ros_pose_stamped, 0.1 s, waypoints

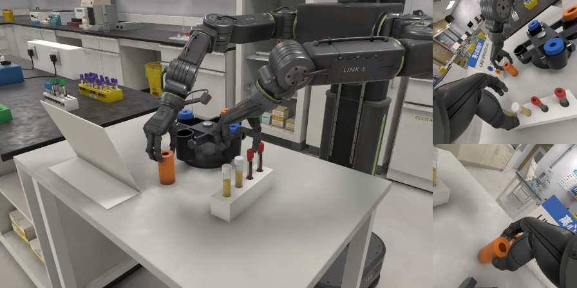R 713 -63 879, 0 0 -100, 97 26 0, 36, tips 13 13 104, 20 62 105, 5 62 105, -8 34 50, -18 33 45. L 645 127 945, 0 0 -100, -50 87 0, 53, tips 12 -6 104, 20 -72 105, 6 -72 105, -8 -34 55, -17 -32 50. Base. Camera 1102 586 1241, -59 -69 -41, -75 66 -1
right_pose: {position: {x: 0.7127, y: -0.0627, z: 0.8785}, orientation: {x: -0.608, y: -0.794, z: 0.001, w: 0.001}}
right_gripper: {position: 0.0360}
right_thumb: {thumb_x: 0.0129, thumb_y: 0.0131, thumb_z: 0.1042}
right_index: {index_x: 0.0197, index_y: 0.0619, index_z: 0.1055}
right_middle: {middle_x: 0.0055, middle_y: 0.0616, middle_z: 0.1051}
right_ring: {ring_x: -0.0082, ring_y: 0.0342, ring_z: 0.0497}
right_little: {little_x: -0.0179, little_y: 0.0335, little_z: 0.0449}
left_pose: {position: {x: 0.6447, y: 0.1269, z: 0.9453}, orientation: {x: 0.258, y: -0.966, z: 0.000, w: 0.002}}
left_gripper: {position: 0.0530}
left_thumb: {thumb_x: 0.0120, thumb_y: -0.0064, thumb_z: 0.1045}
left_index: {index_x: 0.0203, index_y: -0.0721, index_z: 0.1052}
left_middle: {middle_x: 0.0056, middle_y: -0.0719, middle_z: 0.1054}
left_ring: {ring_x: -0.0080, ring_y: -0.0342, ring_z: 0.0552}
left_little: {little_x: -0.0175, little_y: -0.0324, little_z: 0.0504}
base: {forward: 0.0000, left: 0.0000, turn_left: 0.000}

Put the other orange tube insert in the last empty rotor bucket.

right_pose: {position: {x: 0.7049, y: -0.0656, z: 0.9610}, orientation: {x: -0.609, y: -0.793, z: -0.002, w: -0.002}}
right_gripper: {position: 0.0210}
right_thumb: {thumb_x: 0.0129, thumb_y: 0.0215, thumb_z: 0.1032}
right_index: {index_x: 0.0200, index_y: 0.0587, index_z: 0.1044}
right_middle: {middle_x: 0.0055, middle_y: 0.0566, middle_z: 0.1041}
right_ring: {ring_x: -0.0082, ring_y: 0.0362, ring_z: 0.0477}
right_little: {little_x: -0.0181, little_y: 0.0346, little_z: 0.0434}
left_pose: {position: {x: 0.6445, y: 0.1261, z: 0.9454}, orientation: {x: 0.258, y: -0.966, z: 0.000, w: 0.001}}
left_gripper: {position: 0.0529}
left_thumb: {thumb_x: 0.0121, thumb_y: -0.0067, thumb_z: 0.1045}
left_index: {index_x: 0.0203, index_y: -0.0722, index_z: 0.1052}
left_middle: {middle_x: 0.0056, middle_y: -0.0720, middle_z: 0.1054}
left_ring: {ring_x: -0.0081, ring_y: -0.0337, ring_z: 0.0542}
left_little: {little_x: -0.0178, little_y: -0.0329, little_z: 0.0499}
base: {forward: 0.0002, left: 0.0003, turn_left: 0.000}
